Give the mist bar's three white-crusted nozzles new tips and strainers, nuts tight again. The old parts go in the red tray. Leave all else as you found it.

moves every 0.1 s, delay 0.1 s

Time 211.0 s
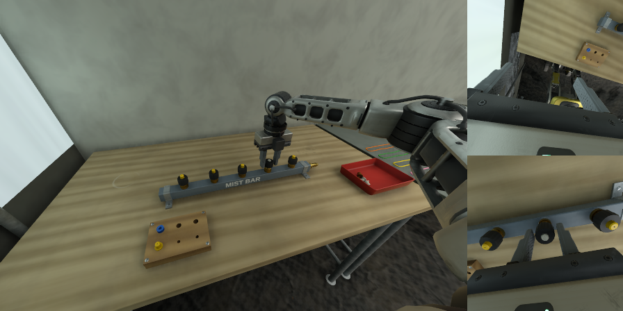C534 R532582361500600500600500510041e587523314 L401508282500600500594500534110e395476214 E480534

R500500500500558500500
R500500500500558500500
R500500500500557500500
R500500500500557500500e501497499
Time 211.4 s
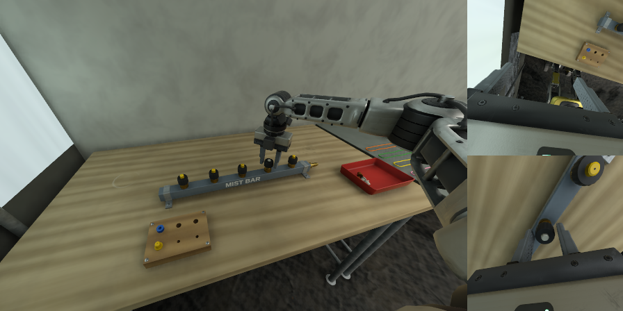C534 R532582361500600500574500432041e587524314 L401508282500600500594500534110e395476214 E480534

R500500500500557500500
R500500500500558501500
R500500500500558501500
R500500500500557500500e499496500
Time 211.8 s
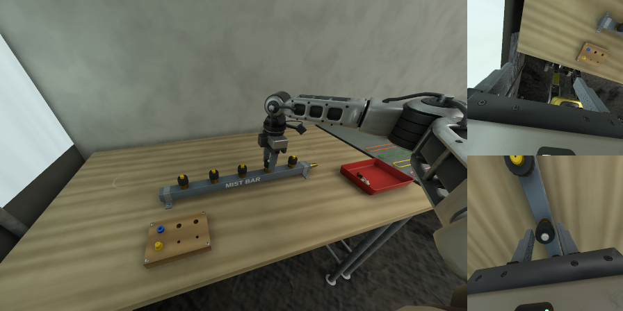C534 R532582361500600500499500400041e587524314 L401509282500600500594500534110e395476214 E480534

R500500500500557500500
R500500500500557500500
R500500500500558500500
R500500500500558500500
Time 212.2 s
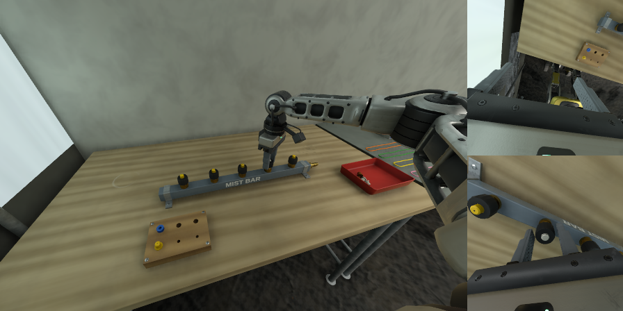C534 R532582361500600500425500433041e587522314 L401508282500600500594500534110e395476214 E480534

R500500500500557500500
R500500500500557500500e498496501
R500500500500557500500
R500500500500557500500
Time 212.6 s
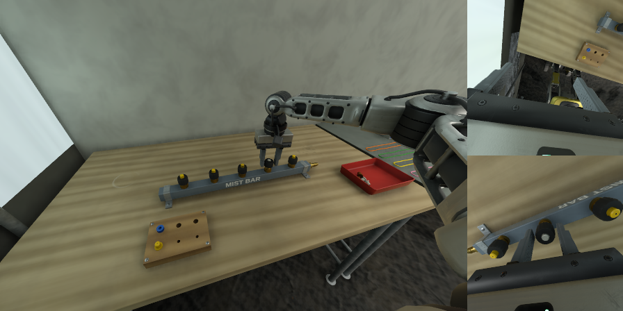C534 R532582361500600500401500511041e587521314 L401508282500600500594500534110e395476214 E480534

R501500500499558500500
R500500500500558500500
R500500500500557500500
R500500500500557500500e498496501
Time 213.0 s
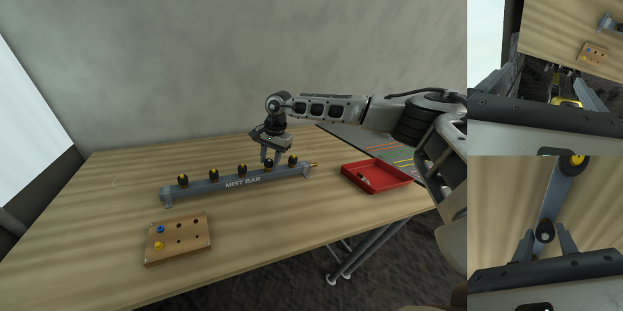C534 R532582361500600500442500581041e587521314 L401508282500600500594500534110e395476214 E480534

R500500500500557500500
R500500500500557500500
R500500500500554500500
R500500500500535500500
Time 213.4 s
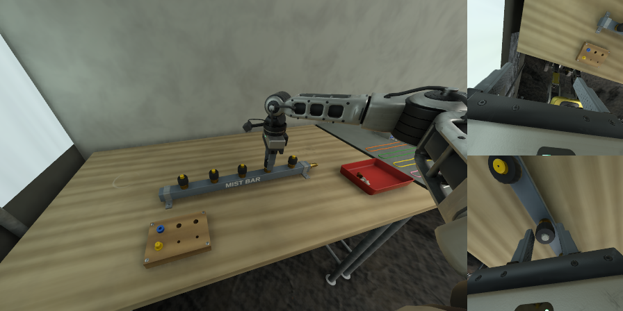C534 R532582361500600500520500598041e586520314 L401509282500600500594500534110e395476214 E480534

R500500500500509500480
R500500500500479500500
R500500500500456500500
R500500500500445500500e500500500
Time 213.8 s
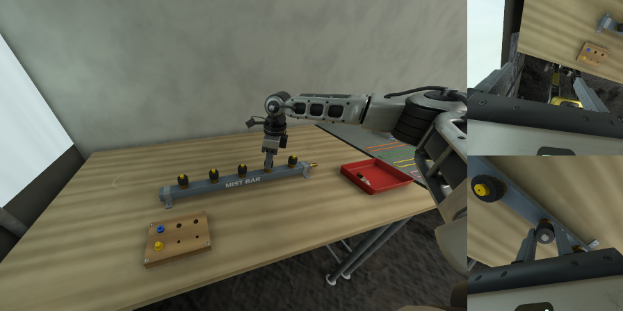C534 R532582361500600500519500598031e586521314 L401509282500600500594500534110e395476214 E480534

R500500500500442500500
R500500500500442500500
R500500500500442500500
R500500500500443500500
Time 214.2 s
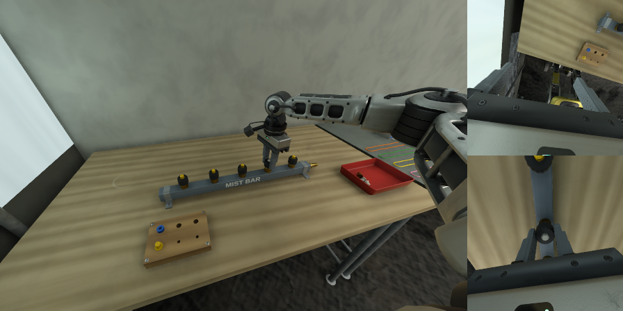C534 R532582361500600500440500580031e587522314 L401508282500600500594500534110e395476214 E480534

R500500500500443500500e500500500
R500500500500442500500
R500500500500442500500
R500500500500443500500
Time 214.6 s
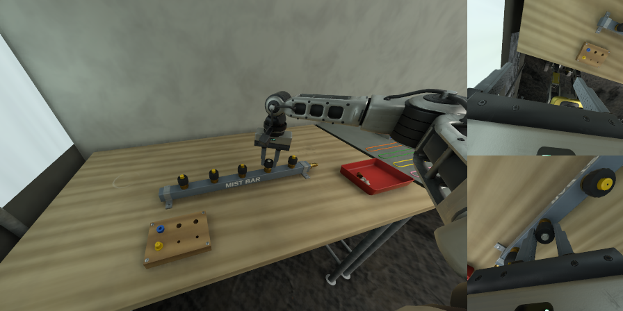C534 R532582361500600500400500509031e587522314 L401509282500600500594500534110e395476214 E480534

R500500500500443500500e501499499
R500500500500442500500
R500500500500442500500
R500500500500443500500
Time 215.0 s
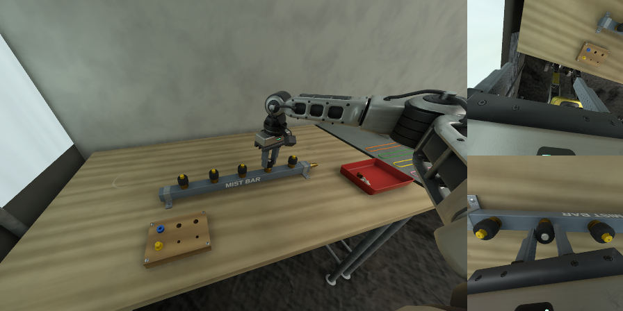C534 R532582361500600500427500432031e587522314 L401509282500600500594500534110e395476214 E480534

R500500500500443500500
R500500500500442500500
R500500500500442500500e500500500
R500500500500443500500
